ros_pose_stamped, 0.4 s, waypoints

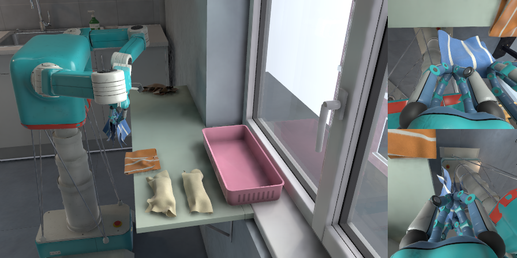R 250 -185 133, -18 13 -97, -70 67 22, 0, tips 0 -7 124, 11 0 124, 0 6 125, -4 0 122. L 248 -96 133, -17 -15 -97, 73 -68 -3, 3, tips 0 6 124, 7 0 122, 0 -10 123, -9 0 124. Base. Camera 376 -1494 768, 12 88 -47, 99 -15 -1
right_pose: {position: {x: 0.2504, y: -0.1850, z: 0.1333}, orientation: {x: 0.392, y: -0.913, z: -0.097, w: 0.059}}
right_gripper: {position: 0.0000}
right_thumb: {thumb_x: 0.0000, thumb_y: -0.0066, thumb_z: 0.1243}
right_index: {index_x: 0.0107, index_y: 0.0000, index_z: 0.1242}
right_middle: {middle_x: 0.0000, middle_y: 0.0064, middle_z: 0.1250}
right_ring: {ring_x: -0.0038, ring_y: 0.0000, ring_z: 0.1222}
left_pose: {position: {x: 0.2484, y: -0.0955, z: 0.1326}, orientation: {x: 0.911, y: 0.397, z: -0.110, w: 0.034}}
left_gripper: {position: 0.0026}
left_thumb: {thumb_x: 0.0000, thumb_y: 0.0064, thumb_z: 0.1245}
left_index: {index_x: 0.0074, index_y: 0.0000, index_z: 0.1220}
left_middle: {middle_x: 0.0000, middle_y: -0.0097, middle_z: 0.1229}
left_ring: {ring_x: -0.0091, ring_y: 0.0000, ring_z: 0.1239}
base: {forward: 0.0000, left: 0.0000, turn_left: 0.000}

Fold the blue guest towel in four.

right_pose: {position: {x: 0.2502, y: -0.1861, z: 0.0973}, orientation: {x: 0.391, y: -0.913, z: -0.096, w: 0.061}}
right_thumb: {thumb_x: 0.0000, thumb_y: 0.0185, thumb_z: 0.1066}
right_index: {index_x: -0.0229, index_y: 0.0000, index_z: 0.0979}
right_middle: {middle_x: 0.0000, middle_y: -0.0268, middle_z: 0.0961}
right_ring: {ring_x: 0.0260, ring_y: 0.0000, ring_z: 0.0976}
left_pose: {position: {x: 0.2486, y: -0.0944, z: 0.0964}, orientation: {x: 0.911, y: 0.396, z: -0.110, w: 0.032}}
left_gripper: {position: 0.0000}
left_thumb: {thumb_x: 0.0000, thumb_y: -0.0196, thumb_z: 0.1057}
left_index: {index_x: -0.0218, index_y: 0.0000, index_z: 0.0984}
left_middle: {middle_x: 0.0000, middle_y: 0.0202, middle_z: 0.0993}
left_ring: {ring_x: 0.0231, ring_y: 0.0000, ring_z: 0.0979}
base: {forward: -0.0002, left: 0.0000, turn_left: 0.000}
